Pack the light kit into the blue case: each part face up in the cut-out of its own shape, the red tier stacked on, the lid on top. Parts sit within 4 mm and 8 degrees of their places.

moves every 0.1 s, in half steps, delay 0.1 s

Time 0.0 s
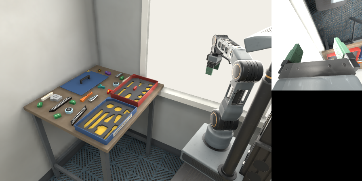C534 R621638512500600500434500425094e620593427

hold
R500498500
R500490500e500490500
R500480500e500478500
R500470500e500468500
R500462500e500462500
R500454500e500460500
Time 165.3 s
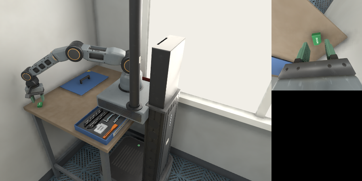C534 R341688495501600500404501472046e416600496

hold
hold
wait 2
R498506498498502500500
R498516498498504502500
R500528500
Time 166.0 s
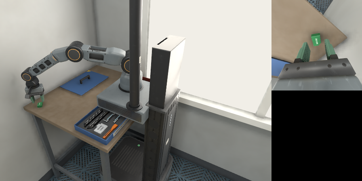C534 R341689494500600499404500473046e416601496

R502534500
R500528500
R500518500500500500460
R500508500500500500460
R500502500500500500460
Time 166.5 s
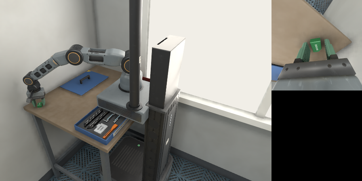C534 R341696494500600499404500474045e415605496

R500500500500500500460
R500500500500500500465
hold
R502498500
R502488500
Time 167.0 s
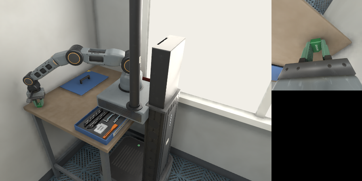C534 R341696494500600499404500474027e415605496

R502472502
R509450507500502500500
R524438513500506500500
R546444524500512498500
R568460537500516498500
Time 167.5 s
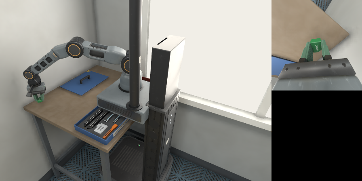C534 R347683497500600499402499478027e419589497

R588478548500520500500
R603492554502524500500
R609500557502526498500
R611500559500526498500
R611500559500526498500
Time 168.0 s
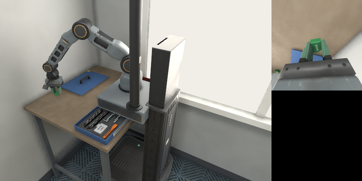C534 R375680511499600500400499501027e432567504

R611500559500526498500
R611500559500526500500
R611500559500526500500
R611500559502526498500
R609502559502526498500
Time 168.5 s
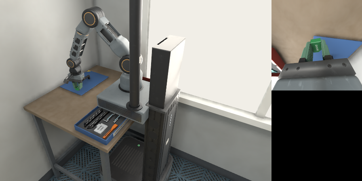C534 R407680527499600500403499526027e445555514

R609502559500526498500
R607500560500526500500
R594500551502522500500
R577500542502518498500
R551500529500514498500
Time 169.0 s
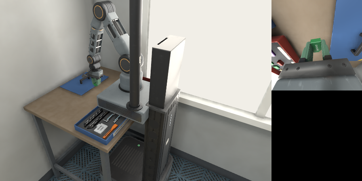C534 R434680540499600500412499547027e458550523

R531500518500508500500
R513502508
R503502504
hold
hold
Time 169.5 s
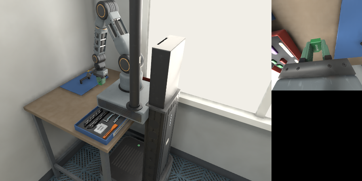C534 R438680543499600500413499550027e460550525

hold
hold
hold
R498498502
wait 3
B498500500
B489500500
